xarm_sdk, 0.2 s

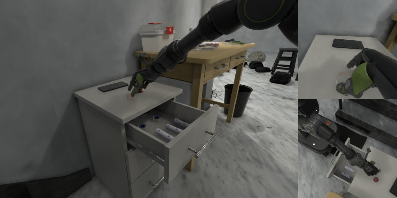R 705 -137 639, 26 50 -83, 88 -47 0, 31, tips 16 19 113, 17 81 113, 7 50 70, -12 46 64, -26 44 58. Camera 217 262 876, 64 -66 -41, -73 -69 -3
arm.set_servo_cartesian([705.3, -137.4, 639.3, 179.9, -34.2, 62.2])
arm.set_gripper_position(312)
arm.move_thumb(16.0, 18.9, 113.1)
arm.move_index(16.9, 81.1, 112.9)
arm.move_middle(6.7, 50.4, 70.5)
arm.move_ring(-12.1, 46.3, 64.1)
arm.move_little(-26.1, 43.5, 58.0)

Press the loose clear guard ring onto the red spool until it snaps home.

arm.set_servo_cartesian([707.3, -133.9, 621.2, 179.8, -34.3, 62.3])
arm.move_thumb(15.9, 19.4, 113.1)
arm.move_index(16.4, 81.9, 112.8)
arm.move_middle(6.7, 50.5, 70.6)
arm.move_ring(-11.8, 46.1, 63.9)
arm.move_little(-26.0, 43.4, 58.0)
